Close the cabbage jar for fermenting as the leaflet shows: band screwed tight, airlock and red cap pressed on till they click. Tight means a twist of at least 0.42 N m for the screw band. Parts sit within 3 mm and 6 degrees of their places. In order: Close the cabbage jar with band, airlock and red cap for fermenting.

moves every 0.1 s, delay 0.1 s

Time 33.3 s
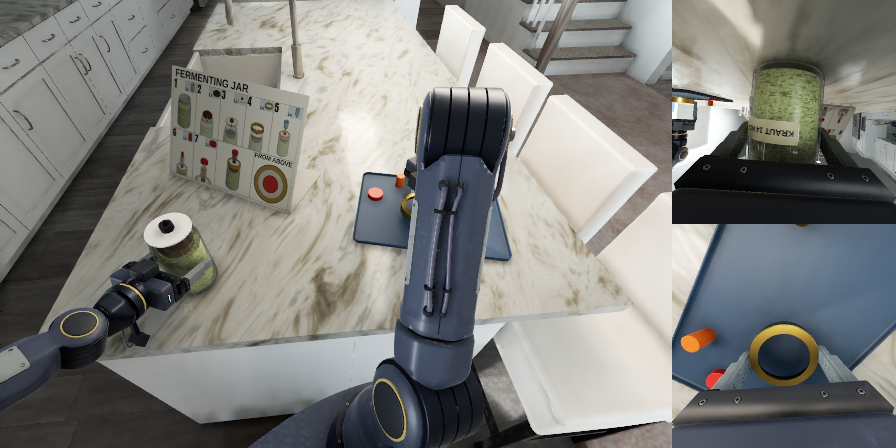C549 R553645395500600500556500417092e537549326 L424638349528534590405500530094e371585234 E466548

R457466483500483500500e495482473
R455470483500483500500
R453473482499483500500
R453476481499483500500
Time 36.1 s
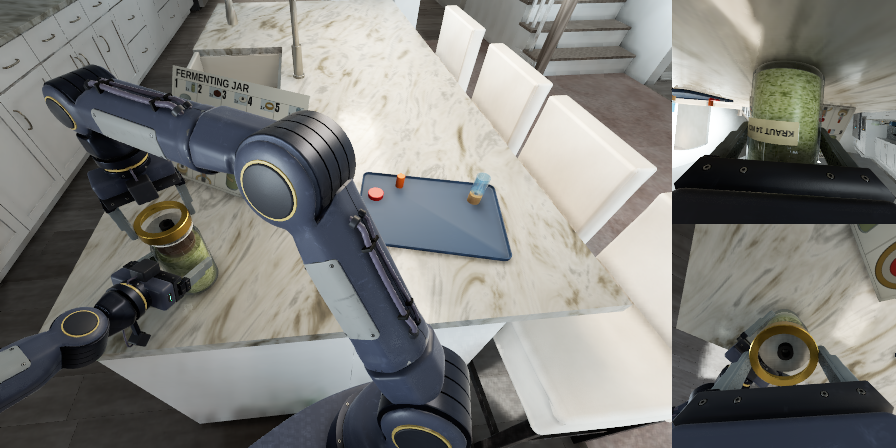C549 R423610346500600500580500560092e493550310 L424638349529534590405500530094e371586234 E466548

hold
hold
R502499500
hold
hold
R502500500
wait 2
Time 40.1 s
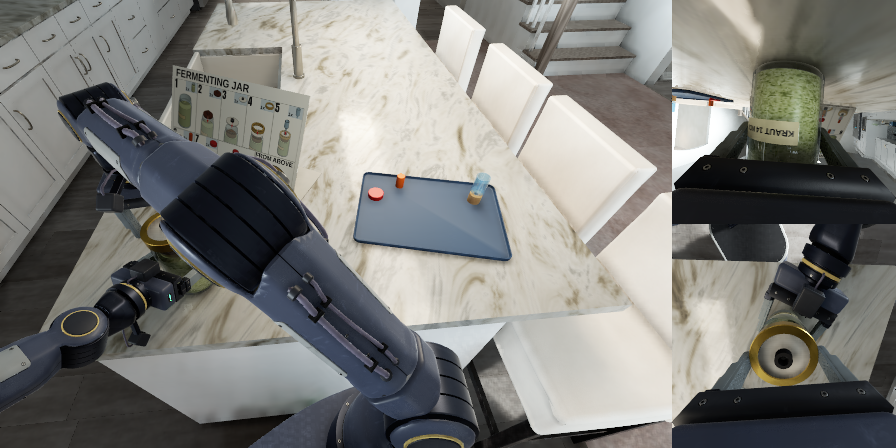C548 R423615347500600500400500496092e481552293 L424638349529534589405500531094e372585235 E466548

R502501499500549500500
R502501499500549500500
R502501499500549500500
R502501499500549500500
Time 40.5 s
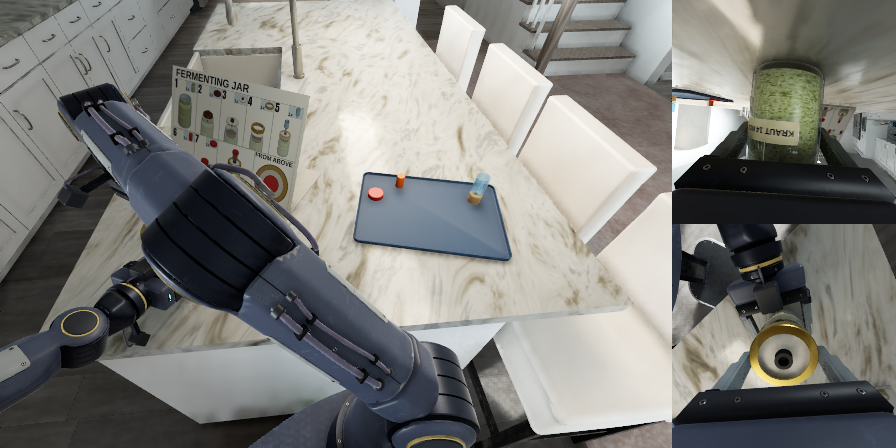C548 R423616347500600500420500560092e478554290 L424638349529534589405500531094e372585235 E466548

R502501499500550500500
R502501499500550500500
R502501499500549500500
R502501499500548500500
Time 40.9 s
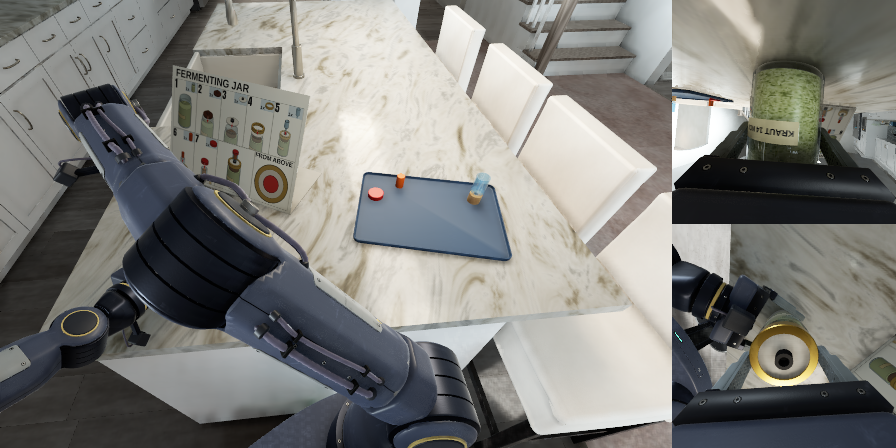C548 R423616347500600500479500598092e475556287 L424638349529534589405500531094e372585235 E466548

R502501499500548500500
R502501499500534500500
R502501500500515500500
hold
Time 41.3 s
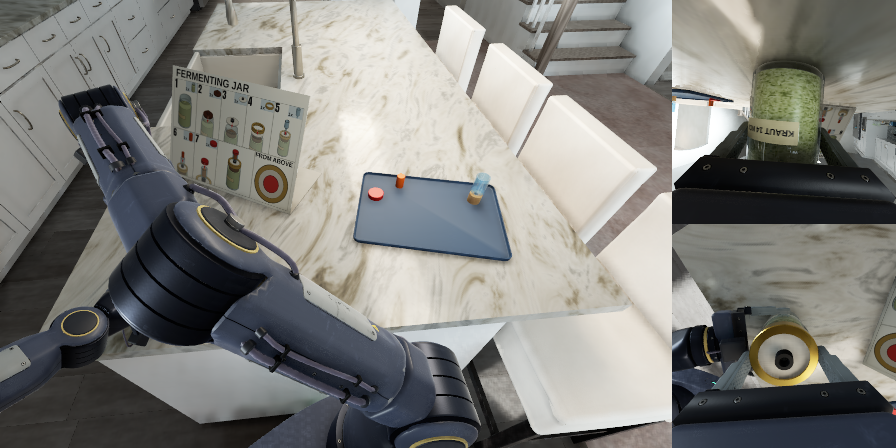C548 R423616346500600500525500597092e473557286 L424638349529534589405500531094e372585235 E466548

hold
R501499499500500500513
R501499499500497500500
R501499499500478500500
R501499499500458500500
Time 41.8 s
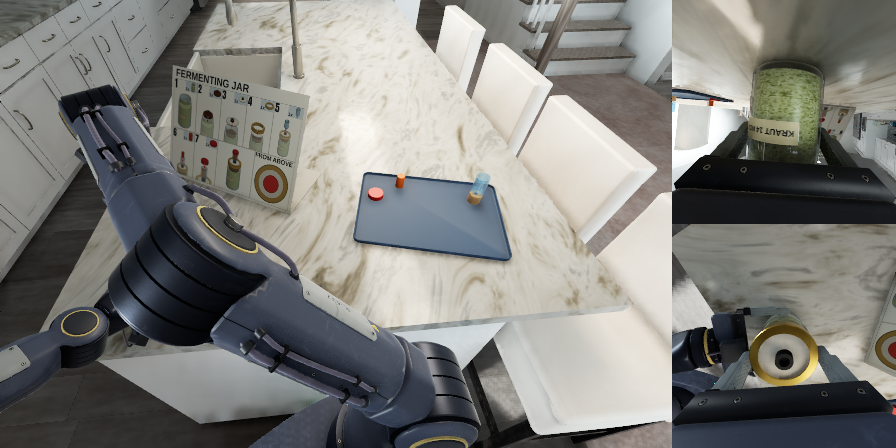C548 R423616346500600500521500598092e474557286 L424638349529534589405500530094e372585234 E466548

R501499499500447500500
R502499500500446500500
R501499500500445500500
R502499500500445500500e507496509
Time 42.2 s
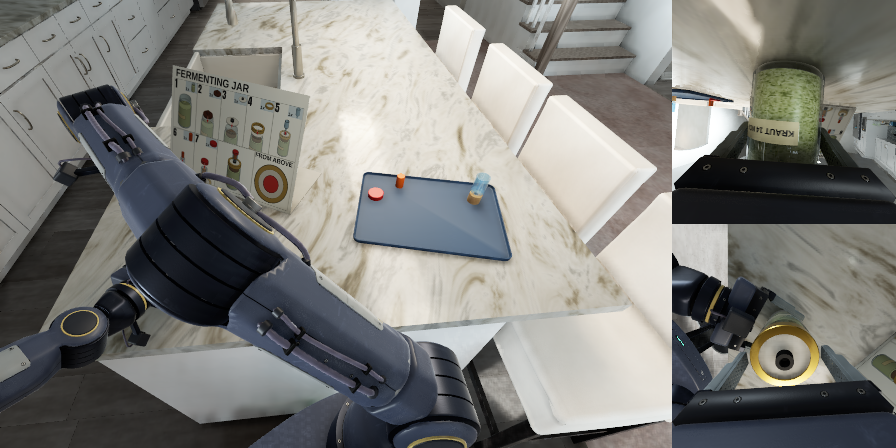C548 R423616346500600500448500585105e478554290 L424638349529534589405500531094e372585235 E466548

R501499499500446500500
R501499499500445500500
R501499500500445500500
R502499500500444500500
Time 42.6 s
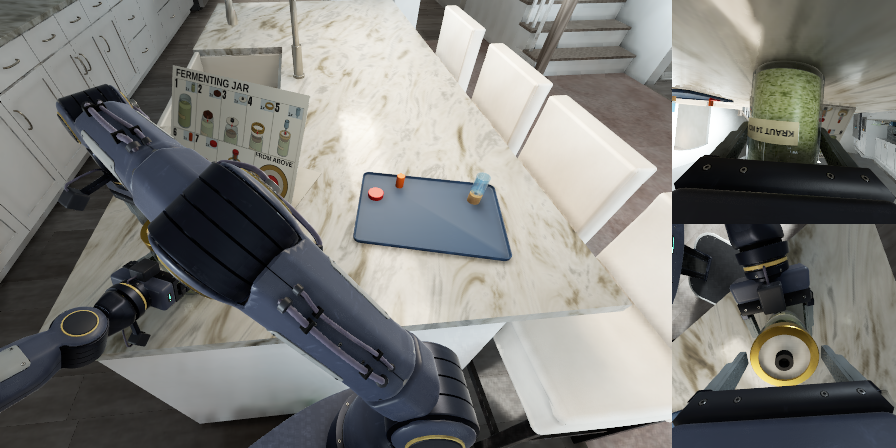C548 R423616346500600500403500523105e482552294 L424638349529534589405500531094e372585235 E466548

R502500499500445500500
R501500499500446500500e505499509
R501499499500446500500
R501499499500446500500
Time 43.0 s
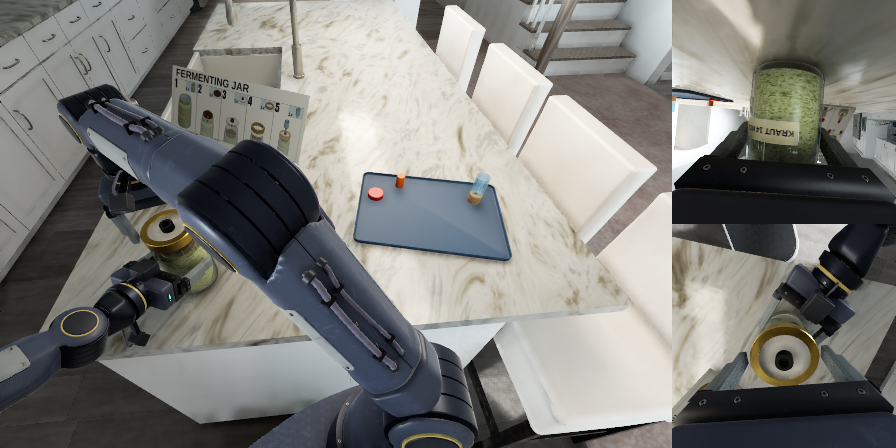C548 R423616346500600500416500445105e485550298 L424638349529534589405500531094e372585234 E466548

R502499500500446500500
R501500500500449500500
R501499499500468500500
R501499499500487500500
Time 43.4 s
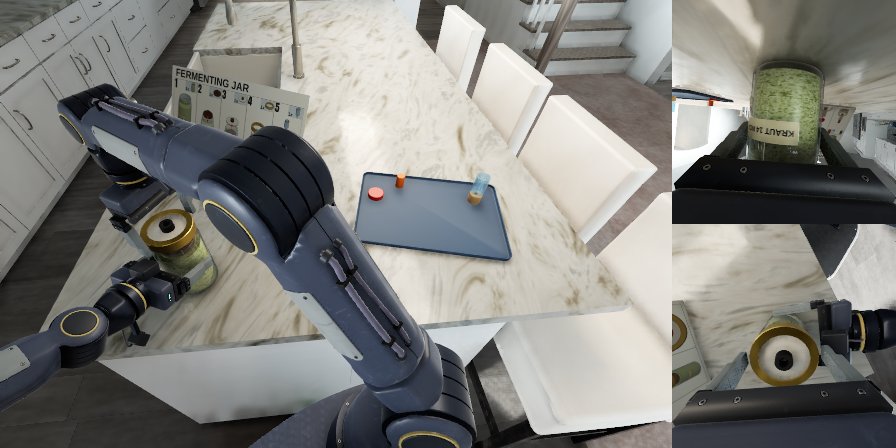C549 R423616346500600500475500403105e488550302 L424638349529534589405500531094e372585234 E466548

hold
R501500500500500500479
R501499500500501500500
hold
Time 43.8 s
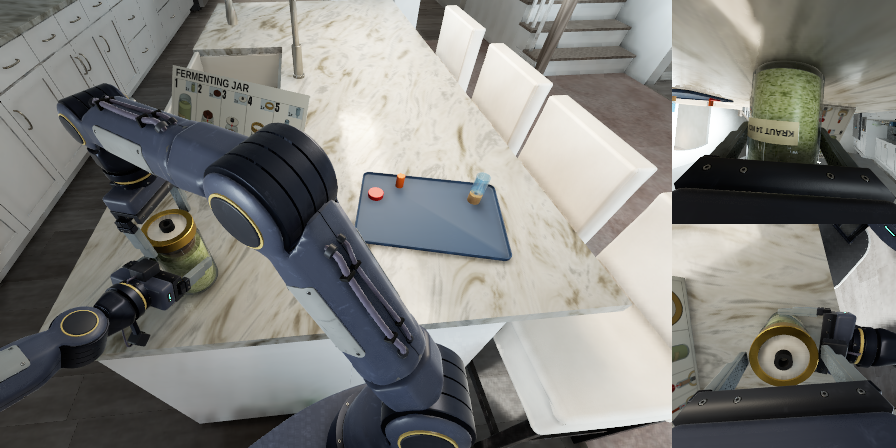C548 R423616346500600500480500402105e488550302 L424638349529534589405500531094e372585234 E466548

hold
hold
hold
hold
R502500499500500500490
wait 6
R502500499500523500500
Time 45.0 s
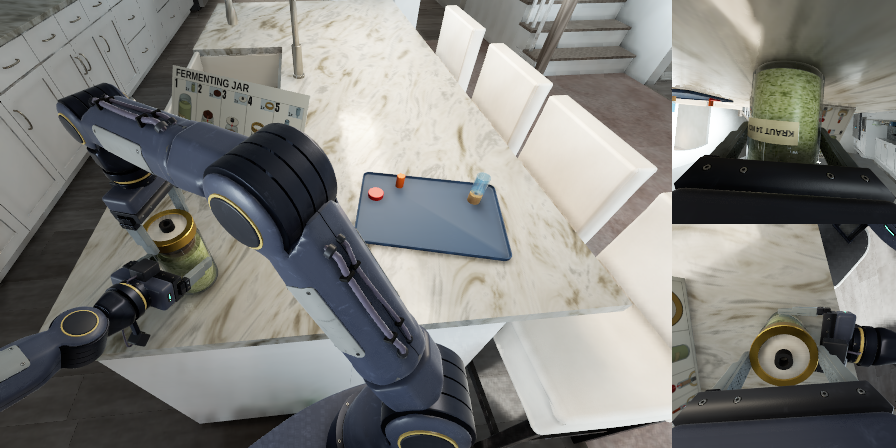C548 R423616346500600500479500402091e488550302 L424638349529534589405500530094e372585234 E466548

R502500499500546500500e491502490
R502500499500556500500
R502500499500557500500
R502500499500559500500
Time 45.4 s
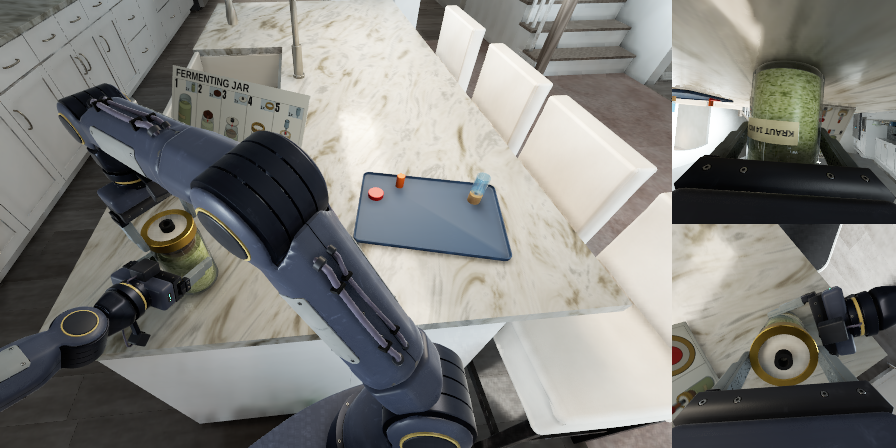C548 R423616346500600500427500432091e485550298 L424638349529534589405500531094e372585235 E466548

R502500499500557500500
R502500499500558500500e488505488
R502500499500557500500
R502500499500558500500
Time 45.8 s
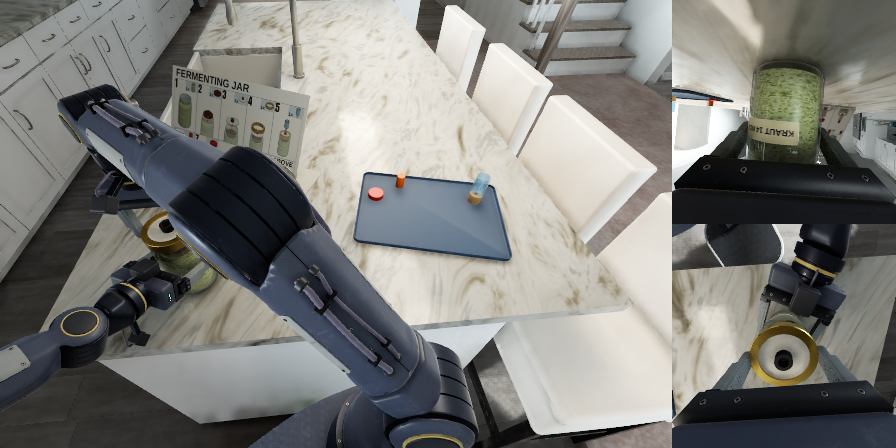C548 R423616346500600500400500508091e481552293 L424638349529534589405500531094e372585235 E466548

R502500499500555500500
R502500499500541500500
R502500499500526500500
R502500499500517500500
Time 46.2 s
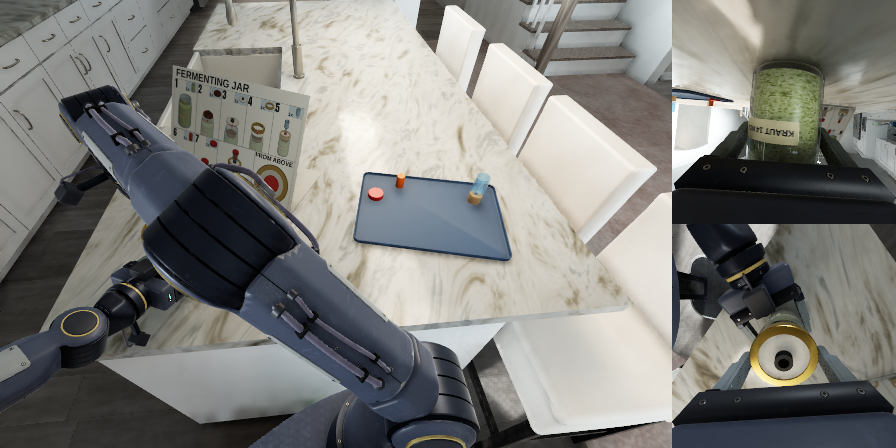C548 R423616346500600500426500568091e479553291 L424638349529534589405500531094e372585235 E466548

R502500499500515500500
R502500499500515500500
R502500499500515500500
R502500499500515500500
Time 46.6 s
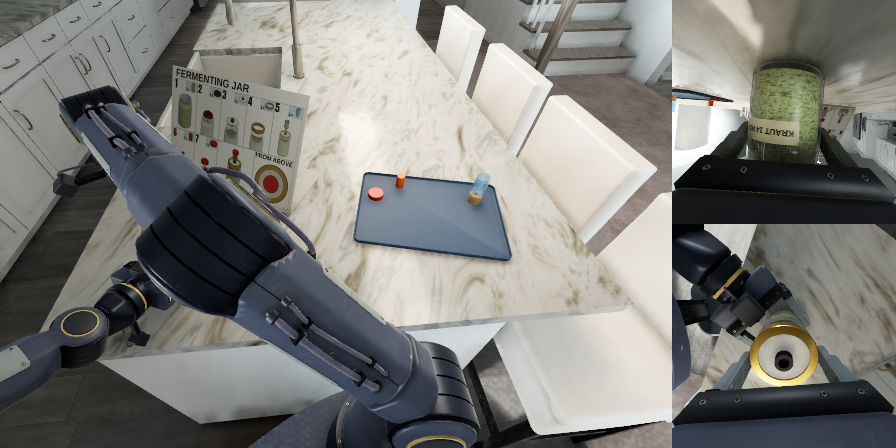C548 R423616346500600500443500582091e478554290 L424638349529534589405500531094e372585234 E466548

R502500499500515500500
R502500499500515500500
R502500499500515500500
R501499500500498500500 L501499500500499500500
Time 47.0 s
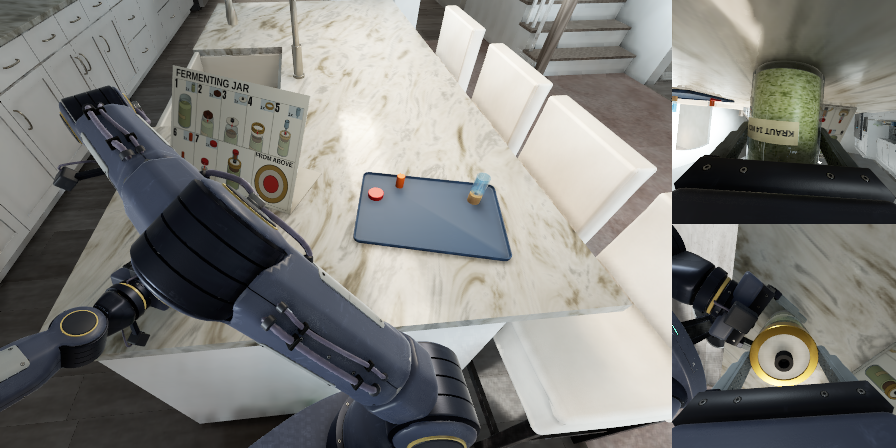C548 R423616346500600500459500591091e477554289 L424638349530534589405500532094e371586234 E466548

R501499500
hold
hold
hold
R502499499500502500500
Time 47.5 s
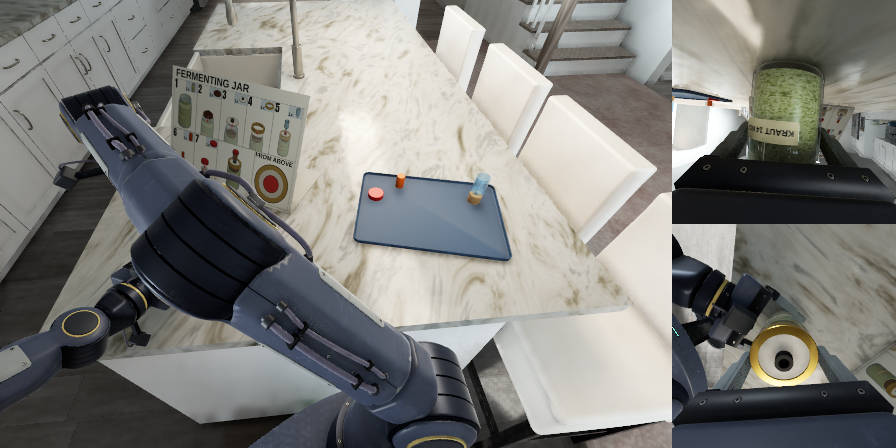C548 R423616347500600500457500590091e477554290 L424638349528534590405500530094e372585235 E466548

R502499499500506500500
R502499499500506500500
hold
hold
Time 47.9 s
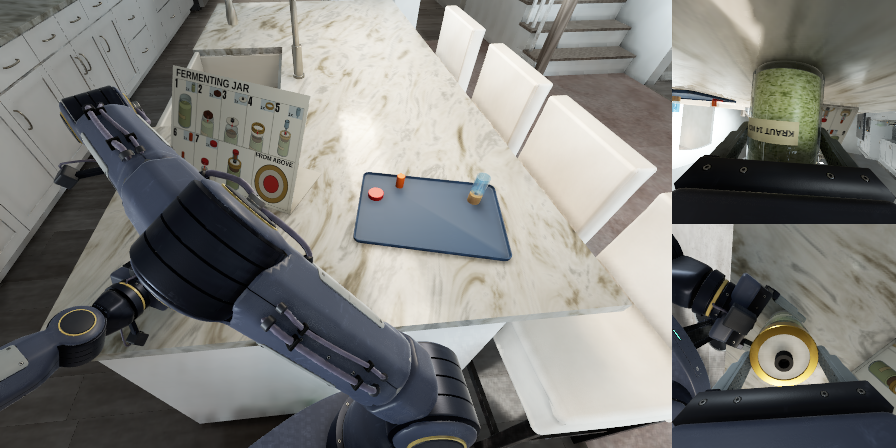C548 R423616346500600500460500592091e477554289 L424638349531534589406500533094e371586234 E466548

R501499500500503500517
hold
hold
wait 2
R502500499
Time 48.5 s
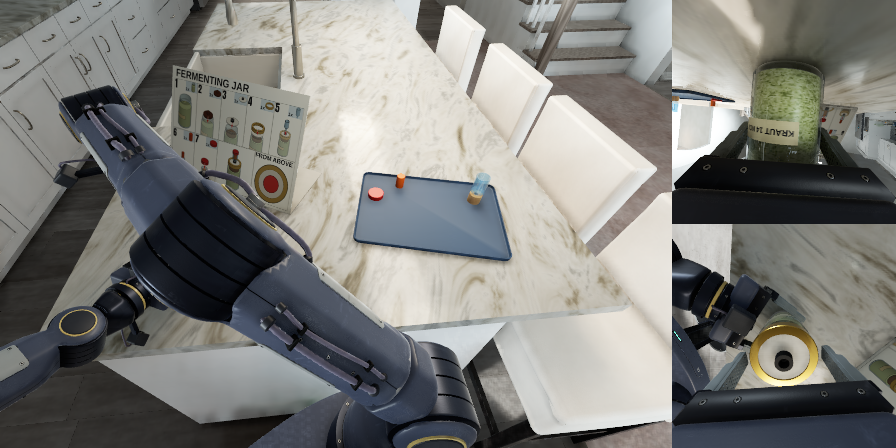C548 R423616347500600500462500592108e477554289 L424638349530534589405500531094e371586234 E466548

hold
hold
hold
hold
R509487503
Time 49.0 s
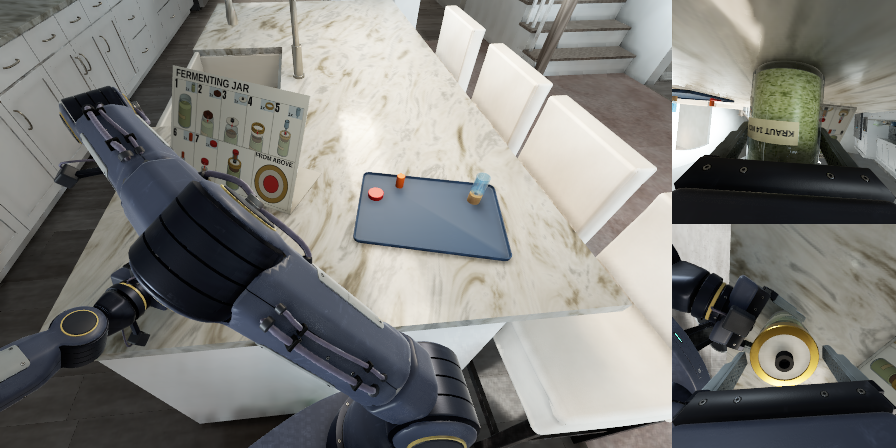C548 R423616346500600500463500593108e477554289 L424638349529534589405500531094e372586234 E466548

R519477506500499500460
R535479512500497501460
R547490516500496500460
R555495519500497500460
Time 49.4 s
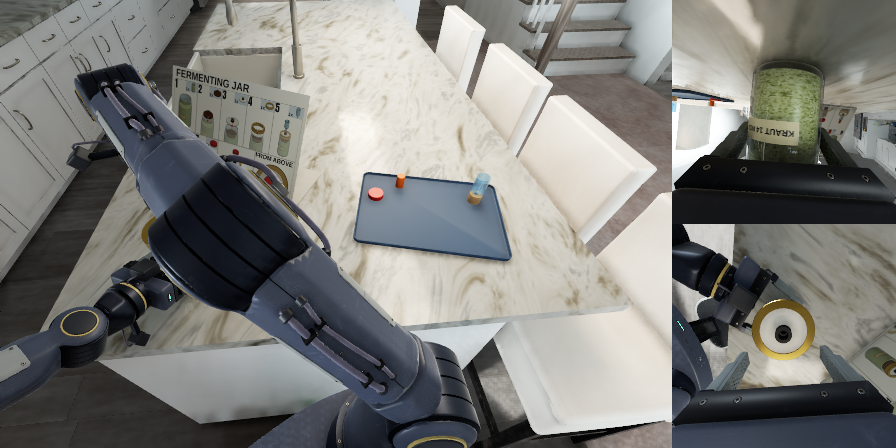C548 R436610351500600500460500591087e485548290 L424638349529534589405500531094e371586234 E466548

R555497519500497500471e526485502
R554499518500497500500
R554500518500496499500
R555501519500497499500
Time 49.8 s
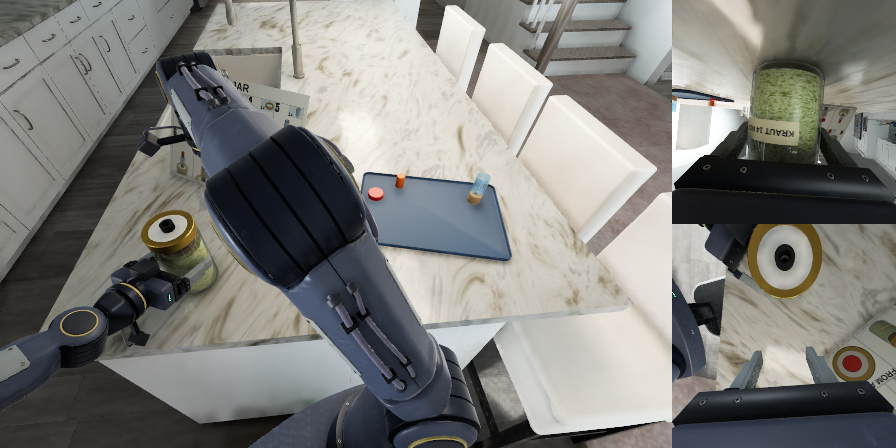C548 R458609359500600500455500589058e496542291 L424638349529534589405500531094e371586234 E466548

R555501519500497500500
R554502518500497500500
R555502519500496500500
R553502519501497500500
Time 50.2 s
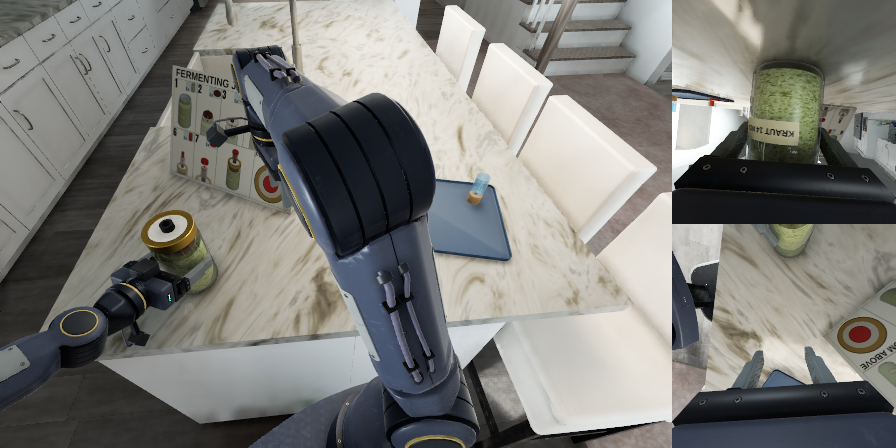C548 R480610367500600499451500587058e508538295 L424638349529534589405500531094e371586234 E466548

R554503518501497500500
R554503518500497499500e517499511
R555503518500497499500e514501513
R553503518500496500500
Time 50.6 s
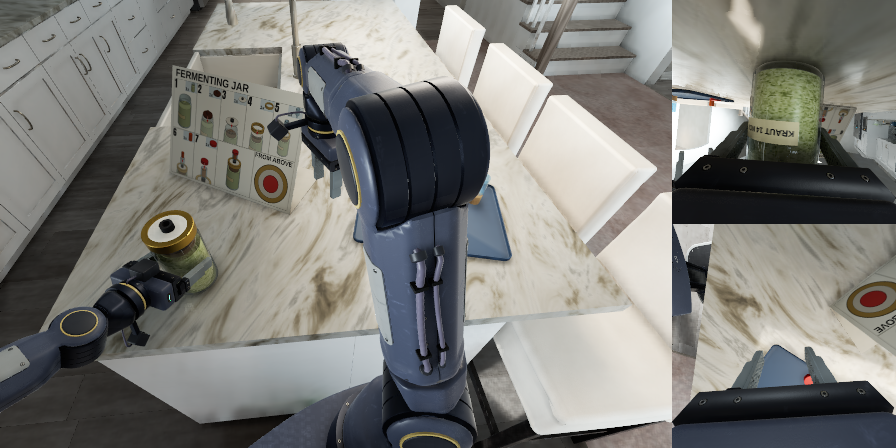C549 R502612376500600500447500585058e517538300 L424638349529534589405500531094e371586234 E466548

R553504518500496500500
R553504518500497500500
R553505518501497499500
R553505518501497499500
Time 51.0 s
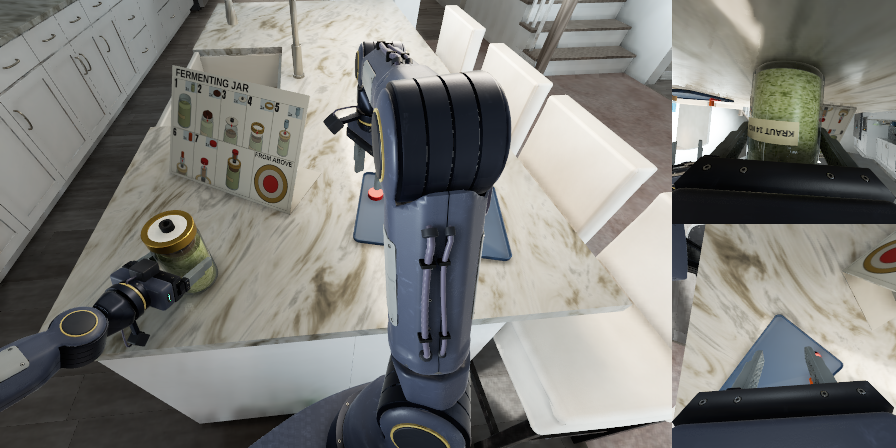C549 R524614384500600500443500582058e523539307 L424638349529534589405500531094e371586234 E466548

R553505518500497500500
R553505518500497500500
R553506518500497500500
R552506518501497500500
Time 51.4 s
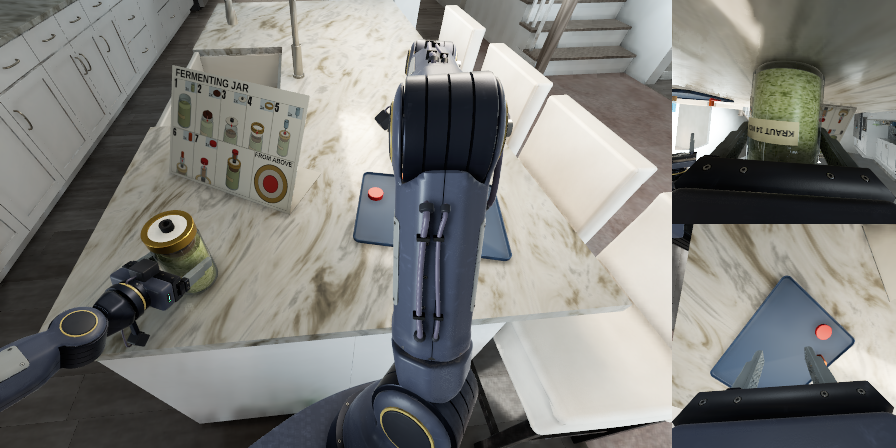C549 R546616392500600499439501579058e528543317 L424638349529534589405500531094e371586234 E466548

R553506518501497500500
R553507518501496500500
R553508518501496500500
R552509517500497499500
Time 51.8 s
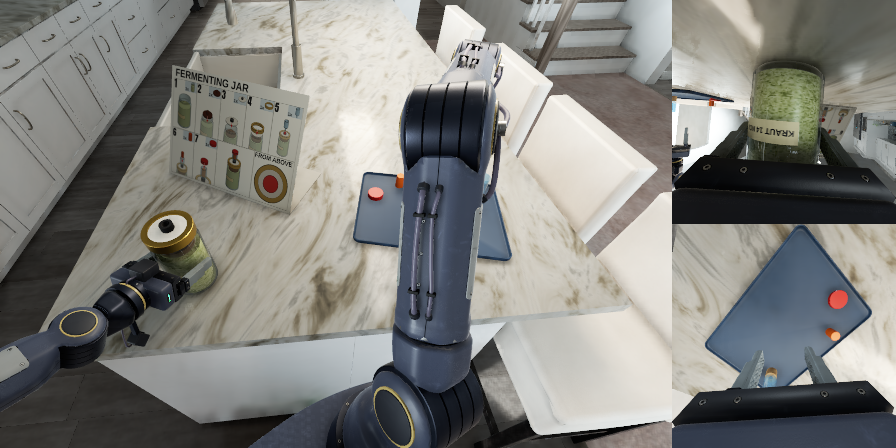C549 R568619400499600500435500576058e535552330 L424638349529534589405500531094e371585234 E466548

R552510518500497499500
R551511518501497500500
R550512517501497500500
R540514512501497500500
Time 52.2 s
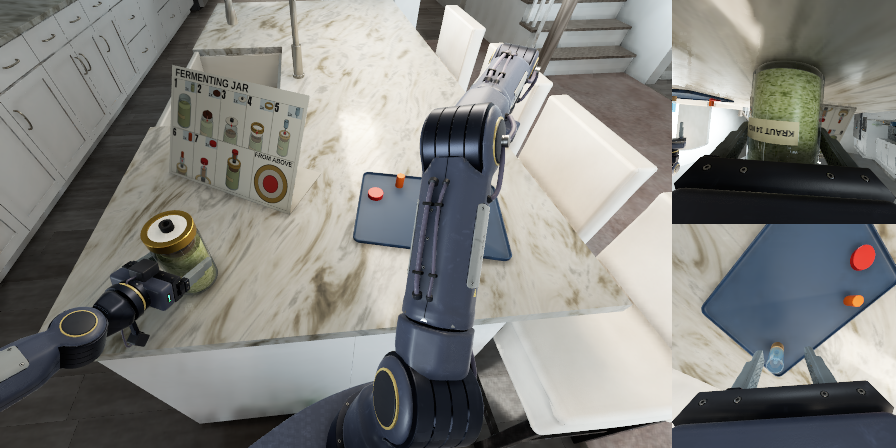C549 R589624408500600500431500573058e547566342 L424638349529534589405500531094e371585234 E466548

R527515508501497500500
R514510504
R505505501
R500501499
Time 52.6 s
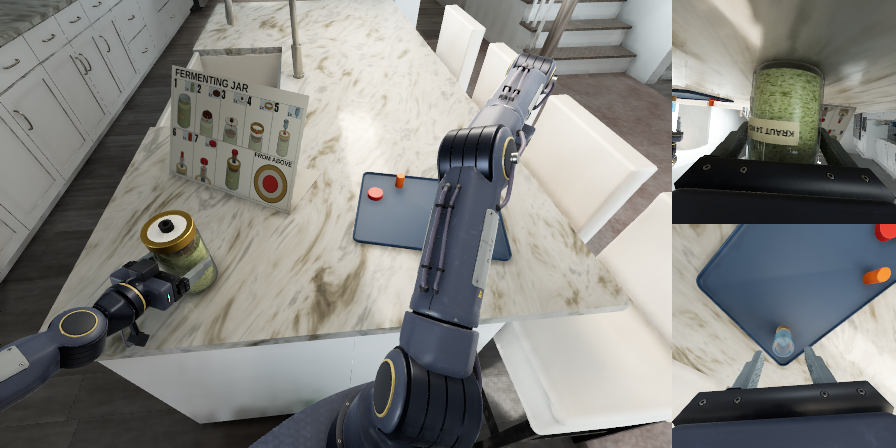C549 R597629410500600500429500571058e553573345 L423638349529534589405500531094e371585234 E466548

hold
hold
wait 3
R499499499
hold
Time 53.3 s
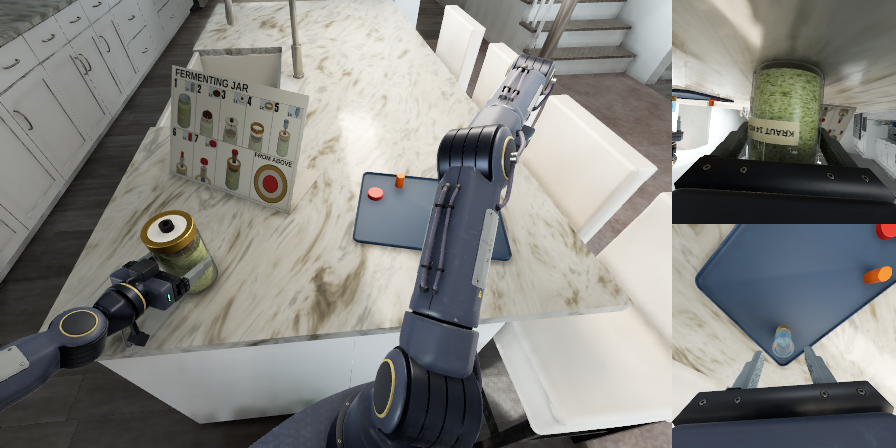C549 R596629410500600500430500571058e553573345 L423638349529534589405500531094e371585234 E466548

hold
hold
R500512498
R500524497e492503505
R499529497499501500500
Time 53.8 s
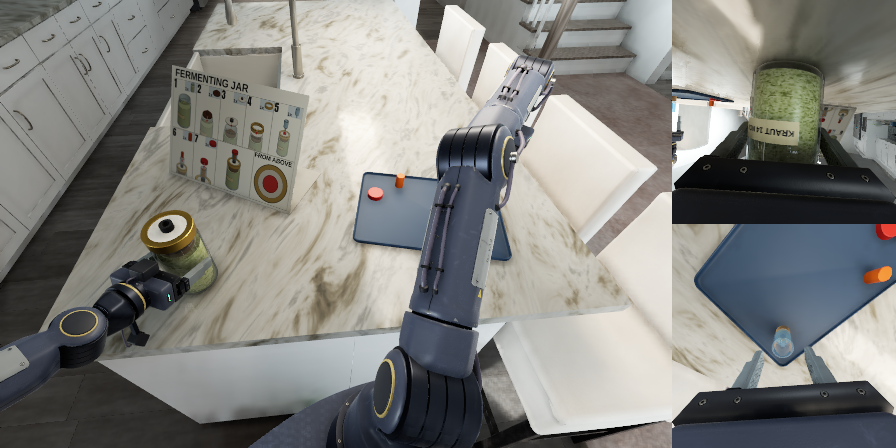C549 R596632410500600500430500571058e551573346 L424638349529534589405500531094e371585234 E466548

R500524498
R500514499
hold
R500499499
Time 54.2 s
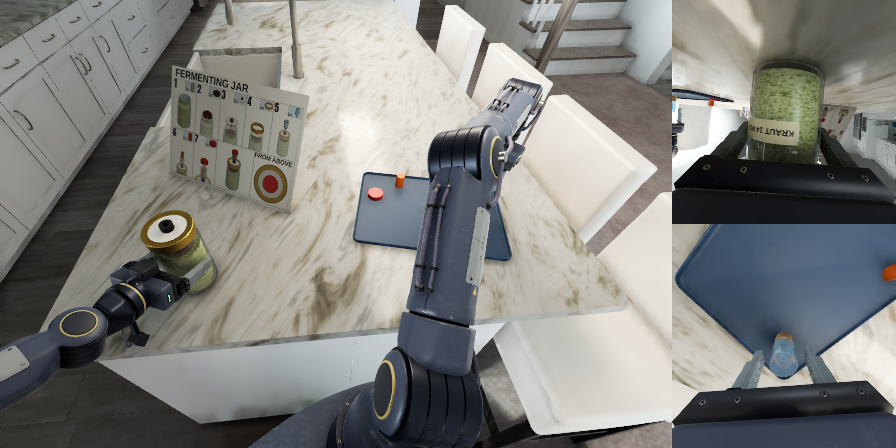C549 R596641410500600499430500572058e550575347 L423638349529534589405500531094e371585234 E466548

R500499498500500499469
hold
hold
R501499499
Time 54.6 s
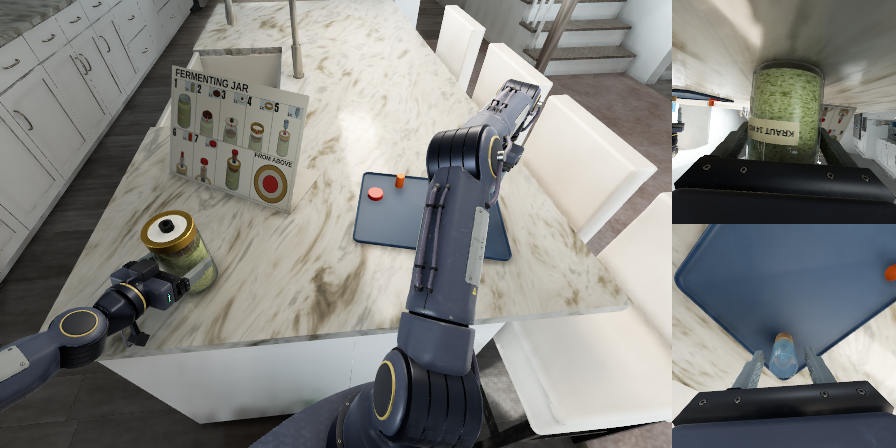C549 R596641410501600499430501572052e550575347 L424638349529534589405500531094e371585234 E466548

hold
R500499499
hold
hold
R499482499
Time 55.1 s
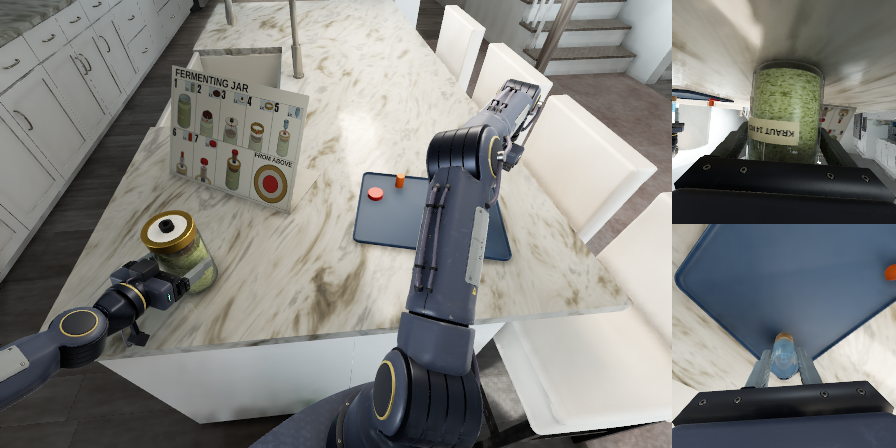C549 R596641410501600499430501572035e550575347 L424638349529534589405500531094e371585234 E466548

R496466497
R484458492
R469462487
R457468484
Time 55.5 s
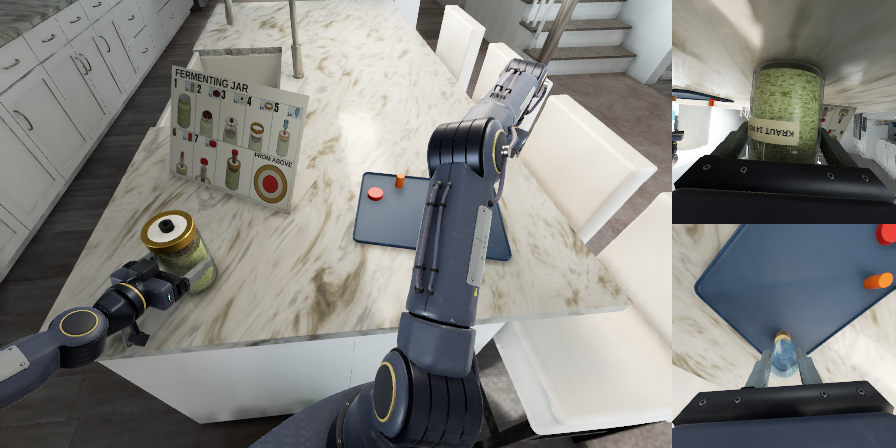C549 R589626407501600500430501572035e546566342 L423638349529534589405500531094e371585234 E466548

R454475482500499501500
R452478481
R452481481
R450483481e477475471
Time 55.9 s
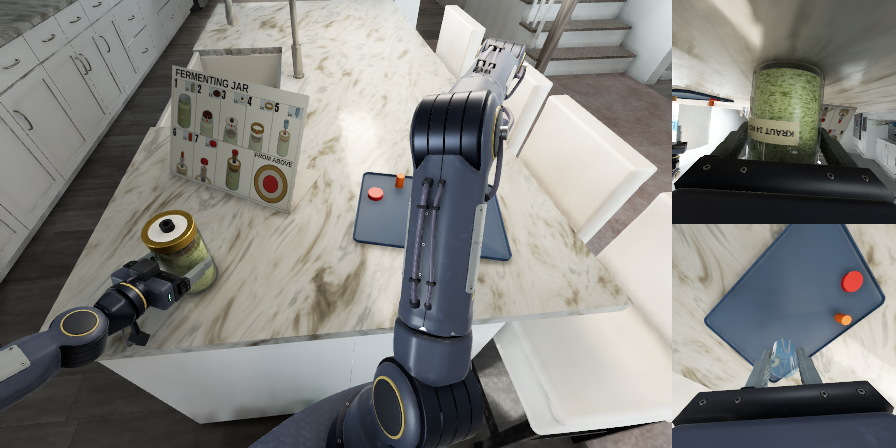C549 R570617400500600500430500571035e535552330 L424638349529534589405500531094e371586234 E466548

R449484481
R451485481
R450486481499499500500
R451487481
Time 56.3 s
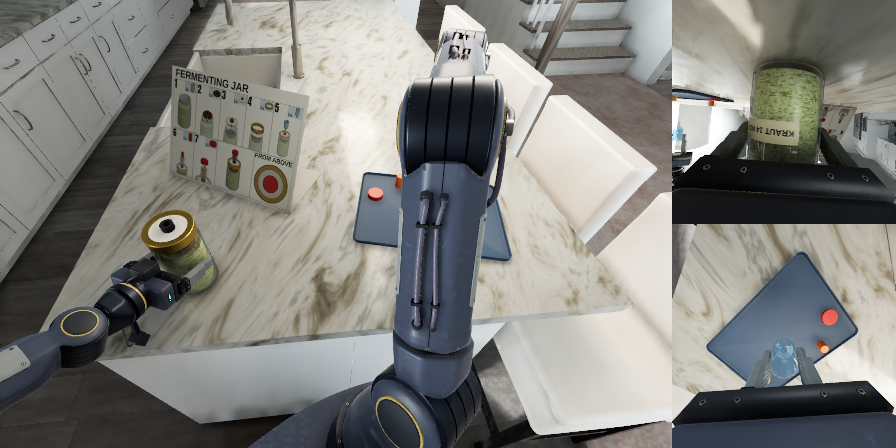C548 R549611393500600500429500571035e529543317 L424638349529534589405500531094e371586235 E466548

R450488481
R448488480
R450489481
R450490481500499500500
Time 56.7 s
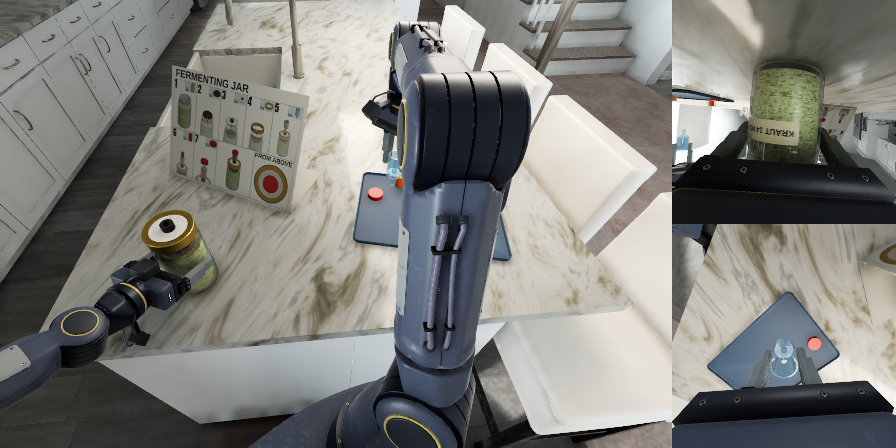C548 R528607385501600500429501570035e527539307 L424638349529534589405500531094e371586235 E466548

R450490480e489495484
R449490480
R448490480
R449491481
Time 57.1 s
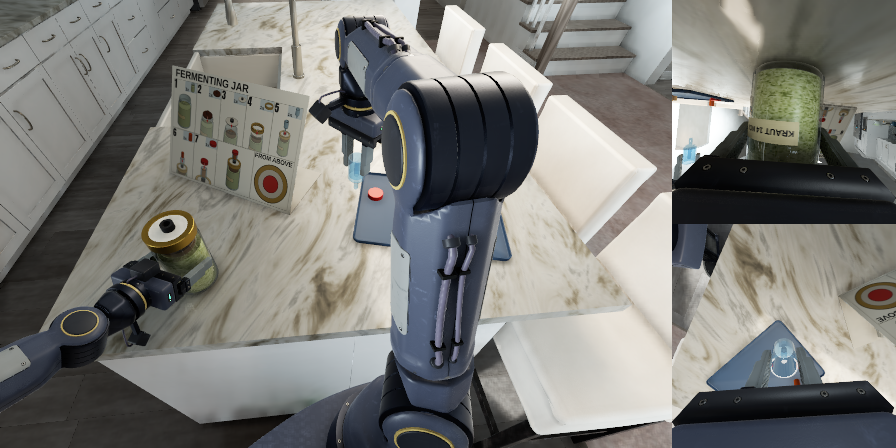C548 R506603377501600500428501570035e523537301 L424638349529534589405500531094e371586235 E466548

R449491481500499501500
R448491480
R449492480
R448492480
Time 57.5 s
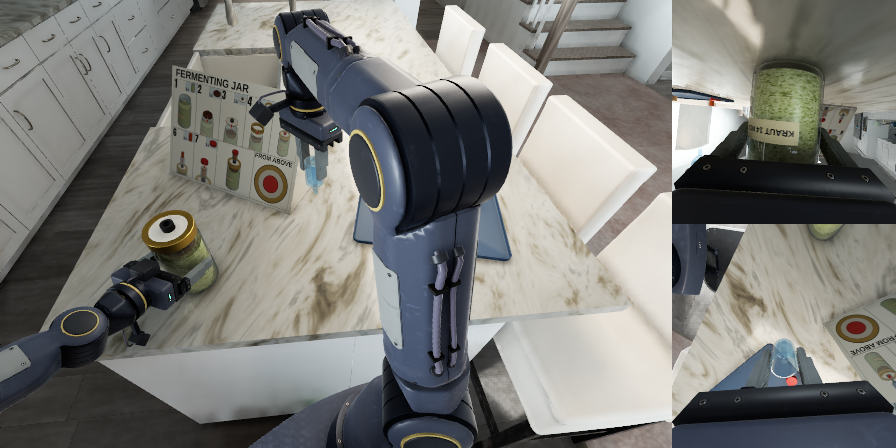C548 R485599369500600500428500569035e516537297 L424638349529534589405500531094e371586235 E466548

R449493481500499500500e471506494
R450493481e470507494
R449493480
R449493480
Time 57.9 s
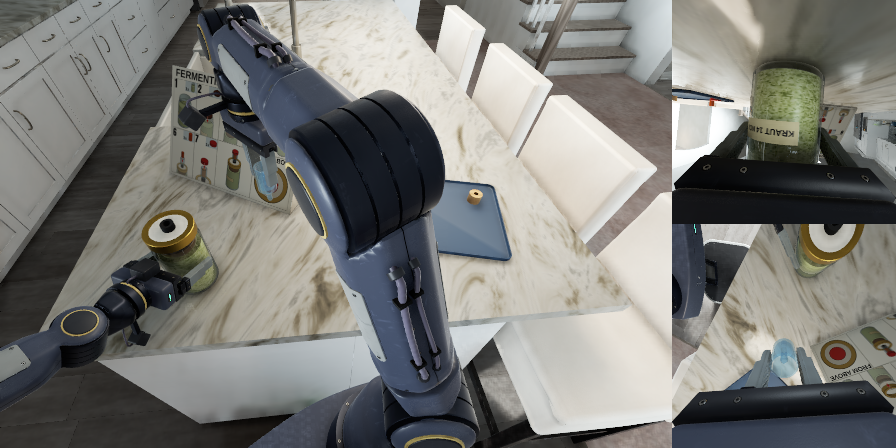C548 R463597361501600500427501569035e504539294 L424638349529534589405500531094e371586235 E466548

R449494480
R449495481500499501500
R450496481
R450496481
